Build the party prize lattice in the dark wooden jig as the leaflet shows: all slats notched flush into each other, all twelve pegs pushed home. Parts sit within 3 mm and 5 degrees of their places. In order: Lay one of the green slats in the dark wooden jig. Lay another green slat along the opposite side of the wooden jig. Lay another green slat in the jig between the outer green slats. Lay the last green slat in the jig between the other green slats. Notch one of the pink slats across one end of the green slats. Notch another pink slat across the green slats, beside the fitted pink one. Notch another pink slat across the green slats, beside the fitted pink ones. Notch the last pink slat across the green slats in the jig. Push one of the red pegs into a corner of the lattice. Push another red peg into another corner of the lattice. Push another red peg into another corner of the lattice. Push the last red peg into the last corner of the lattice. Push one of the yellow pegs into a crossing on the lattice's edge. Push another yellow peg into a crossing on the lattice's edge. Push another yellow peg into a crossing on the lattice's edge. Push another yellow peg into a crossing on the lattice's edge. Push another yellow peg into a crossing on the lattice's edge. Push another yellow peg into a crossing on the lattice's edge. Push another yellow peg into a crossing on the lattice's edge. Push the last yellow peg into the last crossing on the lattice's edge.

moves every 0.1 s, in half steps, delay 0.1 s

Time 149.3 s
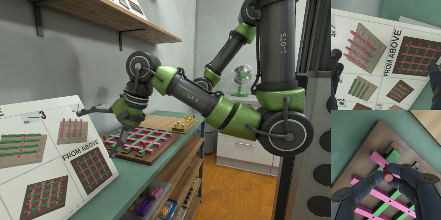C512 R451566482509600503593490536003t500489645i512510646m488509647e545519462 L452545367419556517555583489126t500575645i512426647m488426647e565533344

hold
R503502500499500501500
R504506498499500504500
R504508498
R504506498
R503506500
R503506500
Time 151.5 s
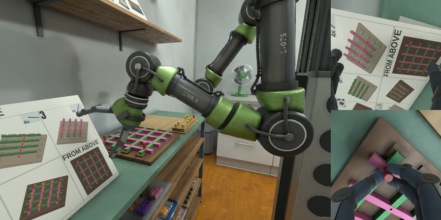C512 R452572482507600503593492536003t500489645i512511646m488509646e547520462 L452545367419556517555583489126t500575645i512426647m488426647e565533344

Rt500489501i500510501m500512501
Ri500509501m500511501
Rm500506500
Ri500502500m500502500
hold
R501486499
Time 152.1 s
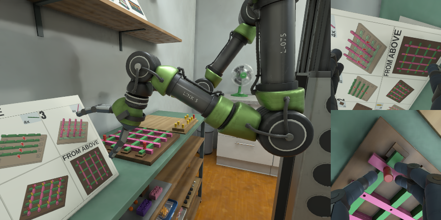C512 R452572482507600503593492536026t500478646i512521647m488521647e547520462 L452545367419556517555583489126t500575645i512426647m488426647e565533344

R503468500
R519454512499502501500
R550454531499504501500
R583464551499506501500
R607480567499508501500
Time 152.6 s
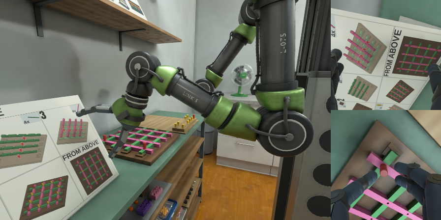C512 R454566484506600503593493535026t500478646i512521647m488521647e549521463 L452545367419557517555582489126t500575645i512426647m488426647e565533344

R620490573499510501500
R623496576499510501500
R624498577500510500500
R624500577500510500500
R623500576501508501500
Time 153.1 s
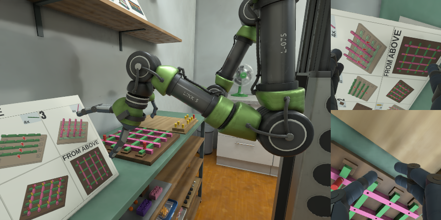C512 R477564499505600501596495529026t500478646i512521647m488521647e565529464 L452545368419556517555583488126t500575645i512426647m488426647e565533344

R623500576500508503500
R623500576499508501500
R624500577499510501500
R624500577500510500500
R624500577500510500500
